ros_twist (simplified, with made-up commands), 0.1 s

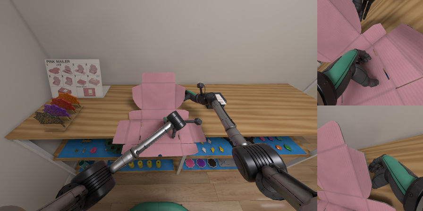R 692 -127 95, 8 84 -53, 100 -10 -1, 29, tips 15 23 125, 21 67 125, 4 68 125, -12 68 122, -27 70 109. L 491 -80 19, -5 1 -100, -100 -1 5, 73, tips 15 -3 125, 22 -92 125, 4 -90 125, -12 -91 122, -27 -90 109. Base. Head 0 37. Camera 121 1 546, 74 0 -67, 0 -100 0

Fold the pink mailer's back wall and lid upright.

right_twist: {linear: {x: 0.027, y: -0.005, z: -0.027}, angular: {x: 0.01, y: -0.01, z: -0.13}}
right_gripper: {position: 0.027}
right_thumb: {thumb_x: 0.000, thumb_y: 0.000, thumb_z: 0.000}
right_index: {index_x: 0.000, index_y: 0.000, index_z: 0.000}
right_middle: {middle_x: 0.000, middle_y: 0.000, middle_z: 0.000}
right_ring: {ring_x: 0.000, ring_y: 0.000, ring_z: 0.000}
right_little: {little_x: 0.000, little_y: 0.000, little_z: 0.000}
left_twist: {linear: {x: 0.000, y: 0.000, z: 0.000}, angular: {x: 0.00, y: 0.00, z: 0.00}}
left_gripper: {position: 0.077}
left_thumb: {thumb_x: 0.000, thumb_y: 0.000, thumb_z: 0.000}
left_index: {index_x: 0.000, index_y: 0.000, index_z: 0.000}
left_middle: {middle_x: 0.000, middle_y: 0.000, middle_z: 0.000}
left_ring: {ring_x: 0.000, ring_y: 0.000, ring_z: 0.000}
left_little: {little_x: 0.000, little_y: 0.000, little_z: 0.000}
cmd_vel: {linear: {x: 0.000, y: 0.000}, angular: {z: 0.00}}
head: {pan: 0.00, tilt: 0.00}
